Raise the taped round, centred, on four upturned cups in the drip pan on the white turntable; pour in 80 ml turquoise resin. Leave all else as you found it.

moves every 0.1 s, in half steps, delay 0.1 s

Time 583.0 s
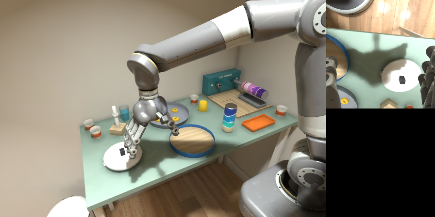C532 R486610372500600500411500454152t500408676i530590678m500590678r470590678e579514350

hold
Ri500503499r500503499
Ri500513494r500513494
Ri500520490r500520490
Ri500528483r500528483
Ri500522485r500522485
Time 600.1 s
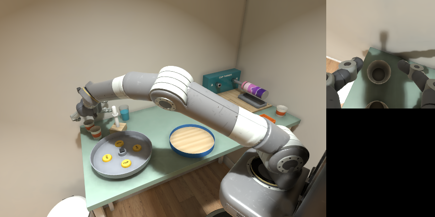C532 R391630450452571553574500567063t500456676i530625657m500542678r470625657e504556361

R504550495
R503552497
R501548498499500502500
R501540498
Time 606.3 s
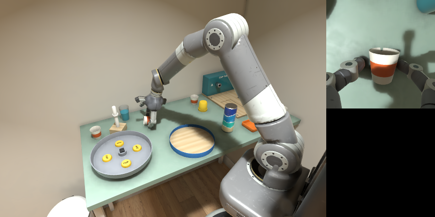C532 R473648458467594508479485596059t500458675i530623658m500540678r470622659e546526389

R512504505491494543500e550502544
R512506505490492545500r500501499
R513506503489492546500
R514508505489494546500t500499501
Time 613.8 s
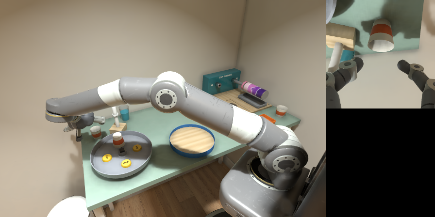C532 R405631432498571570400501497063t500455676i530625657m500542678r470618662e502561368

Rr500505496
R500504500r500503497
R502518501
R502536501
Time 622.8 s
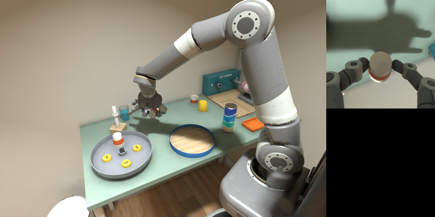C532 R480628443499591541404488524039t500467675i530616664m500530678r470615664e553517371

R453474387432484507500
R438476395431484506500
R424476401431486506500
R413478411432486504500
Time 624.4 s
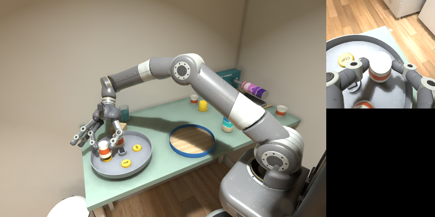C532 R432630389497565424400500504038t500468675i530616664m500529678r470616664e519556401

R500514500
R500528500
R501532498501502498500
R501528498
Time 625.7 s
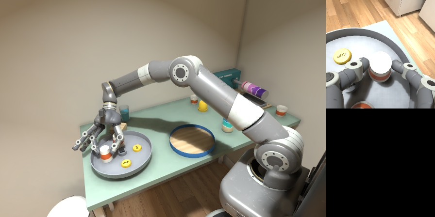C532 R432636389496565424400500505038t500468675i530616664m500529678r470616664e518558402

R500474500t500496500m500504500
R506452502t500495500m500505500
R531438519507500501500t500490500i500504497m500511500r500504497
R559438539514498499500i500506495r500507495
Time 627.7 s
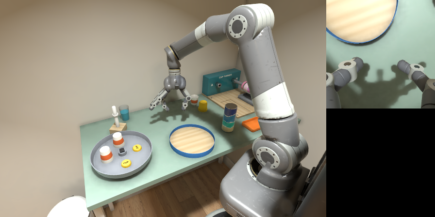C532 R512626456500599483400500500063t500456676i530625657m500542678r470624657e562521390

R565506605527498500500
R562508608527498500500
R562508611526498501500
R561508609526498501500
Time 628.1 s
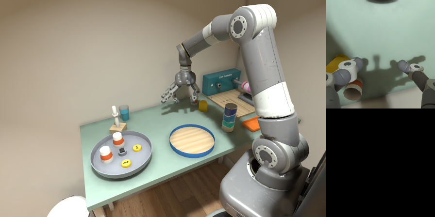C532 R527628480500600502400500498063t500456676i530625657m500542678r470624657e565522394

R559506605524498500500
R553506597524498500500
R543506578521498500500
R530504553516498500500
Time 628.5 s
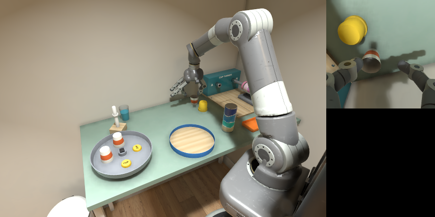C532 R540629503499598519400500497063t500456676i530625657m500542678r470624657e567525402

R513502527
hold
hold
hold
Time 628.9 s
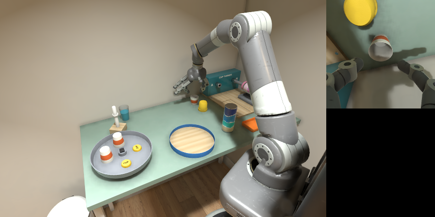C532 R545630511499597525400500496063t500456676i530625657m500542678r470624657e568527404

hold
hold
R500516500
R500536503
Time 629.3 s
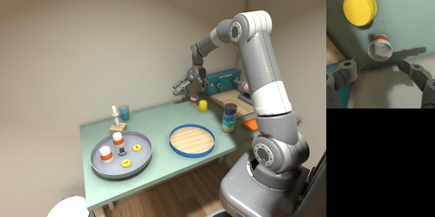C532 R544630511499597526400500496063t500456676i530625657m500542678r470624657e568527404

R500550503
R502552501
R502548501502500501500
R500538500
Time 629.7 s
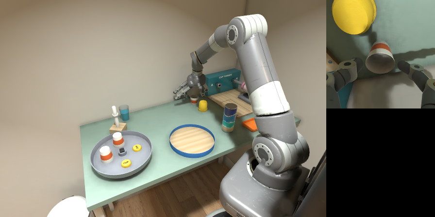C532 R545641511499597526400500496063t500456676i530625657m500542678r470624657e567529407

R498522499
hold
hold
hold
Rt500504500m500496500
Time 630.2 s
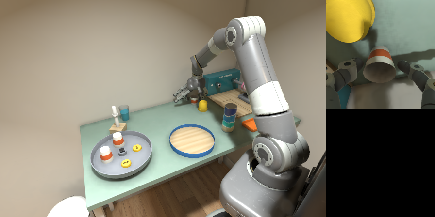C532 R545645511499596526400500496063t500456676i530625657m500542678r470624657e567531409

Rt500512500m500488500
hold
Rt500503500m500498500
Rt500502500i500497503m500497500r500497502
Ri500495505r500495504
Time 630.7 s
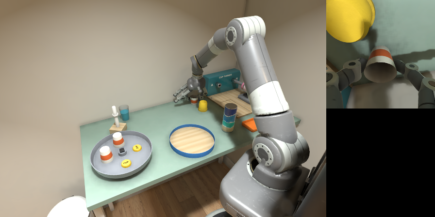C532 R545645511499596526400500496045t500464676i530625657m500533678r470624657e567531409

R500496500t500502500r500494505
R500476500t500502500i500497502
R494456495497504500500i500499501m500497499r500496503
R470446474485516502500t500503499i500498501r500497502
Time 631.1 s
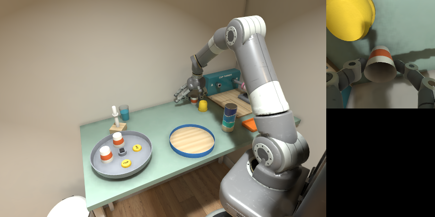C532 R545643511499596526400500496045t500464676i530620661m500532678r470619662e567530408

R442452454471528506500i500497502
R421474438461538511500i500498501
R410496429456544517500t500502500i500498502
R407508424455544521500
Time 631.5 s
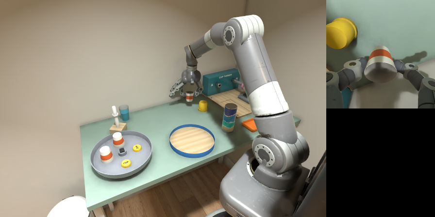C532 R534633502497600509401496515043t500465675i530617663m500532678r470616664e563530407

R409510422455542524500
R408512419458542530500i500499500
R410514421461542532500i500502498
R413516421464542535500i500501499
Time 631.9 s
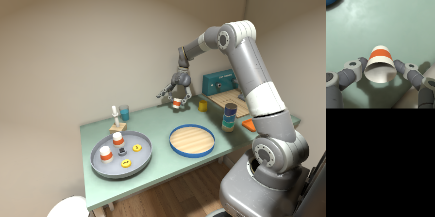C532 R513635484478596481413489548043t500465676i530616665m500532678r470616664e561534411

R423520427470538535500i500499500e508490491
R449534449482526524500
R476544476491512513500
R497542497
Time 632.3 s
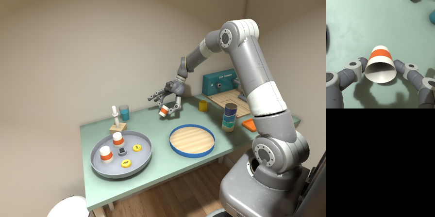C532 R496640469452583472432485572043t500466676i530615664m500532678r470616664e562533410

R509532508
R514522512
R515518513
R509512508i500501500
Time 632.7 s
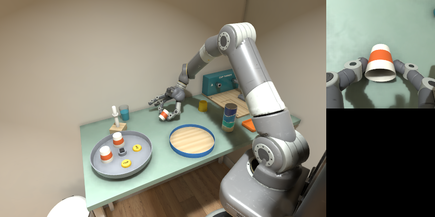C532 R497647470449581471433484573043t500466676i530615664m500532678r470616664e562536414

R503504503
hold
hold
R500498500m500498500
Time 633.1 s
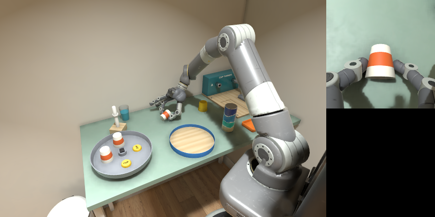C532 R498648471449581471433484573042t500466676i530616664m500532678r470616664e562537415

Rt500501500m500499500
R500496500t500499500m500501500
R500496500501502498500t500497500m500502500
R498498499508502491500t500496500m500504500
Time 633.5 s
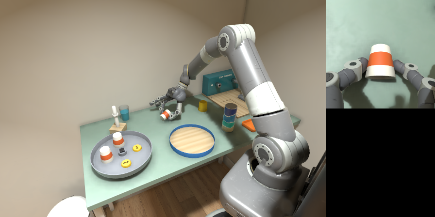C532 R498648471449581471433484573043t500466676i530616664m500532678r470616664e562537415

R497498495516504482500t500495500m500505500
R495496493526506470500t500494500i500504497m500506500r500504497
R494496492537508461500t500495500i500507495m500505500r500507495
R491496492541510456500i500507494r500507494e458464420
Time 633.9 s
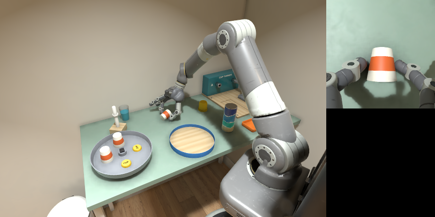C532 R498648471460590482434485573053t500461676i530616664m500537678r470616664e558532407

R491496492540510455500i500505496r500505496e464476431
R492498493540508455500i500503497e459486440
R491500492541508456500e450496448
R487502491541508456500r500501499e442506454
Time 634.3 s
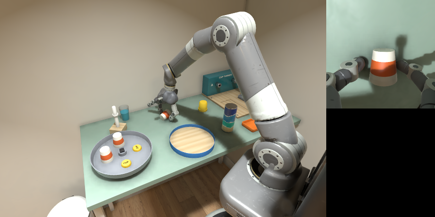C532 R497648470490599512434485574058t500458676i530625657m500540678r470624658e550526392

R488504492538508456500i500504496e435520462
R487504491538508456500i500505496e427530468
R487506491542510455500e413542463
R487506491542510455500
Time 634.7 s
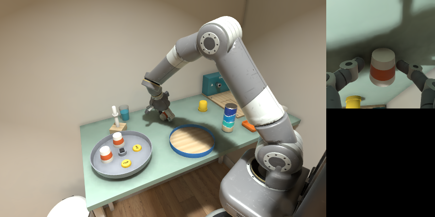C532 R496648468522590538434485573058t500458676i530622660m500540678r470625657e537529384

R488506492533508462500i500501499
R493504496524504473500t500499500
R498502499515502483500
hold
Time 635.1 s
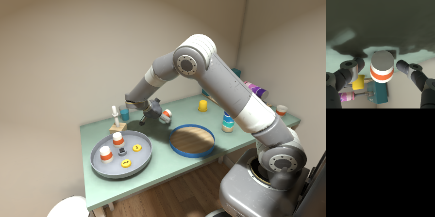C532 R494648467546569556434484573059t500458676i530625657m500540678r470625657e520540377

hold
hold
R495502503t500503500m500497500
R492502506t500512500m500489500
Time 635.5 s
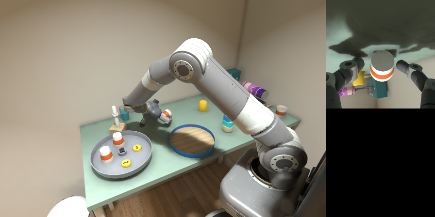C532 R494648467548566558434484573059t500457676i530625657m500540678r470625657e518541376

R495500506m500489500
Rt500504500m500498500
Rt500502500i500497502m500497500r500497503
R498496499i500496503r500494505
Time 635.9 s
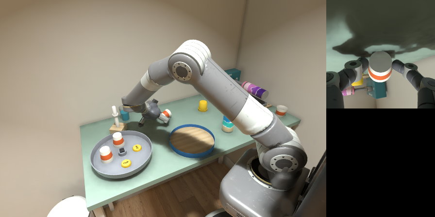C532 R493649468548566558434484573042t500466676i530625657m500532678r470625657e517542376

R498478496499500502500t500502500i500494505r500493506
R496460486495500506500i500495504
R484448457483504517500t500503499i500495504m500497499r500496503
R470446428471506530500
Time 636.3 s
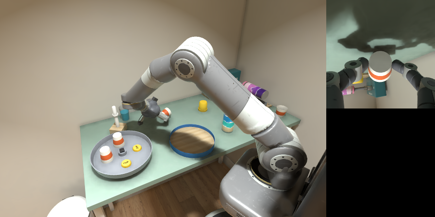C532 R492644467547568557434484573041t500466676i530619662m500531678r470618662e520539375

R463452409464506538500
R460460401460508542500t500502500
R457464398459508544500
R458464396459508547500
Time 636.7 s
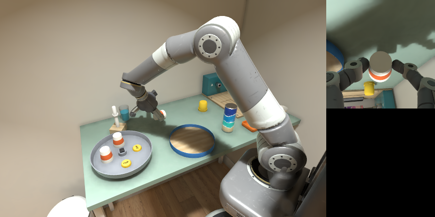C532 R484634448528589535441487580040t500467676i530616664m500530678r470616664e536526374

R461464396461510548500
R461466396462510549500
R461468396462512552500
R461468396465512552500
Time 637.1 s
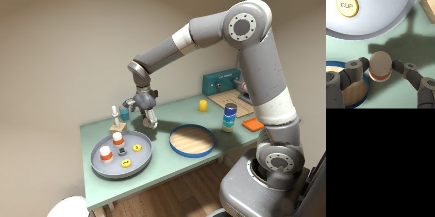C532 R474627424495600508450491586040t500467676i530616664m500530678r470616664e553517371

R464472405468512549500
R466476411472510544500
R468480421476510543500
R474482429480510538500
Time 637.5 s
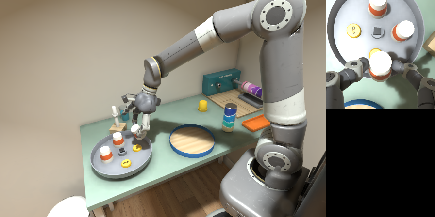C532 R465621402461591487460495591040t500467676i530616664m500530678r470616664e567512365

R476486436481508534500
R478492440482508532500
R480514450486508528500
R484532457490506523500
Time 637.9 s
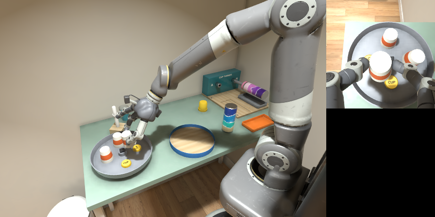C532 R459617387438575479466498594040t500467676i530616664m500530678r470616664e574511360

R486544464491506519500
R493548481494504513500
R500550494
R502534501
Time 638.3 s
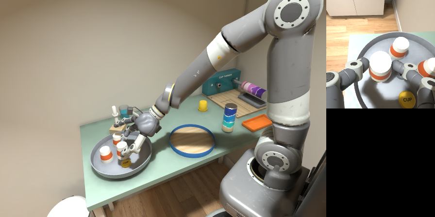C532 R456625380427565478470499595039t500467676i530616664m500530678r470616664e569512363

hold
R501500498
hold
hold
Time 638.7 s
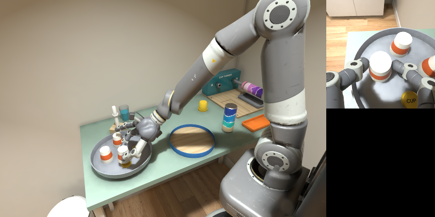C532 R456629380427564477470500596039t500467676i530616664m500530678r470616664e567512365

hold
R501514498
R501530498498500499500
R501534498
R503528500
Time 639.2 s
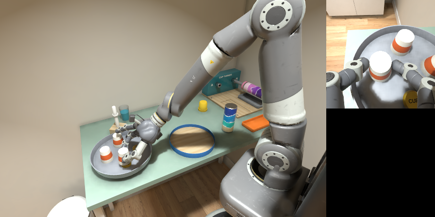C532 R456633380427564477470500595039t500467676i530616664m500530678r470616664e564513367

R503516500
hold
hold
hold
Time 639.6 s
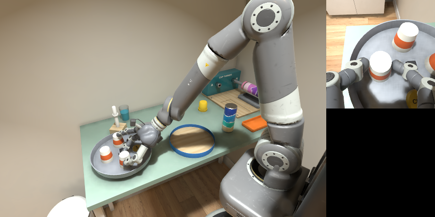C532 R456637379427564477470501596039t500467676i530616664m500530678r470616664e562514369

hold
Re495500490
hold
R498500499e492500485
Re489500482
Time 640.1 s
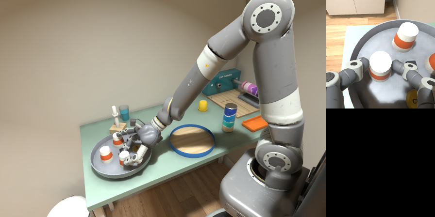C532 R456637379427564477470501595039t500467676i530616664m500530678r470616664e561514367

hold
Re492500488
hold
Rm500498500e490502484
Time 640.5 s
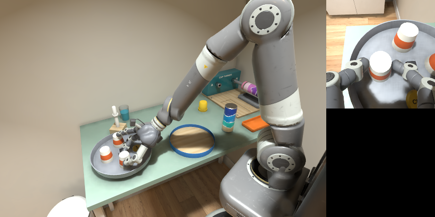C532 R456637380427564477470501596039t500467676i530616664m500530678r470616664e559514364

hold
Re490502484
Rm500497500
Re490502484
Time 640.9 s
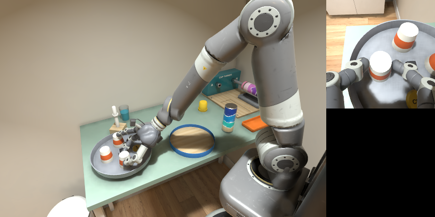C532 R456637380427564477470501596039t500467676i530616664m500530678r470616664e557514361

Re489502479
hold
Rt500503499e490502484
Re487504478
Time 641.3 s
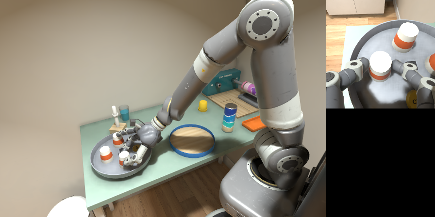C532 R456637379427565477470501595039t500467676i530616664m500530678r470616664e556515358

Re487504478
Re489504479
Re487504478
Re487506478
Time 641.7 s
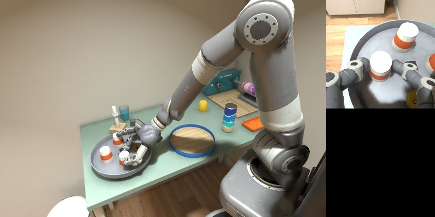C532 R456637380427565477470501595038t500468676i530616664m500530678r470616664e553515353

Re486506477
Re484506476
Re481508473
Re481510470
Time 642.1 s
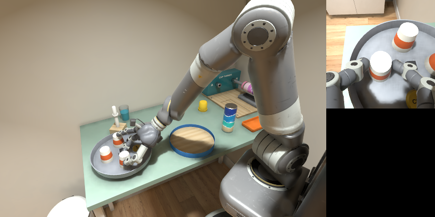C532 R456637380427565477470501595038t500468675i530616664m500530678r470616664e550517348

Re480512469
Re479514466
Re476516463
Re475518462
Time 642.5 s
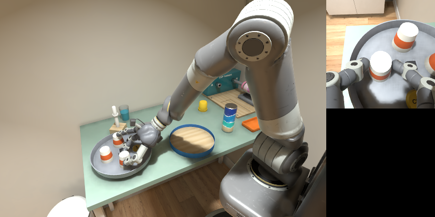C532 R456637380427565477470501596038t500468675i530616664m500530678r470616664e546519341

Re473520461
Re472524459
Re470526458
Re470530458
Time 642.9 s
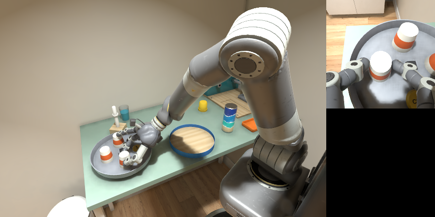C532 R456637380427565477470500596038t500468675i530616664m500530678r470616664e540523332

Re470532458
Re470536458
Re468538458
Re468540461
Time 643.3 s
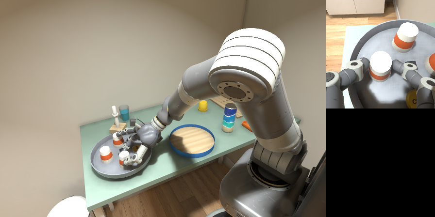C532 R456636380427565477470500596038t500468675i530616664m500530678r470616664e534530323

Re469542462
Re469546462
Re469548465
Re471550466
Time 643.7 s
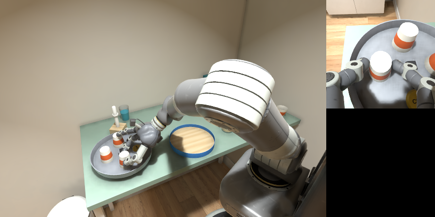C532 R456637380427565477470500596038t500468675i530616664m500530678r470616664e527540314

Re471552469
Re471554472
Rt500501500m500498499e479540479
R500498500t500499500m500499500
